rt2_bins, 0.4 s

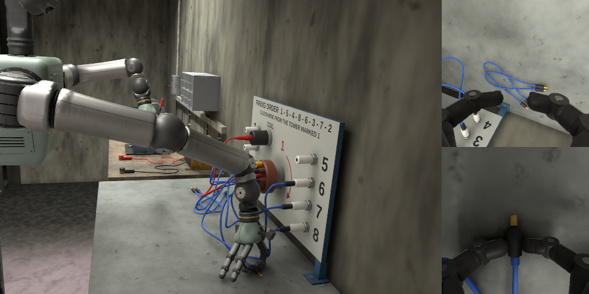R 679 -219 3, 6 -28 -96, -90 -44 7, 12, tips 0 -17 130, 23 103 129, 0 13 131, -23 103 129. L 443 426 255, 21 -34 -92, 0 94 -34, 24, tips 0 22 129, 23 -102 129, 0 -20 130, -23 -103 129. Base. Camera 297 -1124 602, 27 93 -23, 96 -26 6

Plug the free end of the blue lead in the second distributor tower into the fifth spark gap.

0 128 128 128 128 128 128 255 128 142 118 128 123 133 128 107 110 128 123 132 128 128 128 128 128 128 206 128 128 128 128 128 128 128 128 128 128 128 128 128 128 128
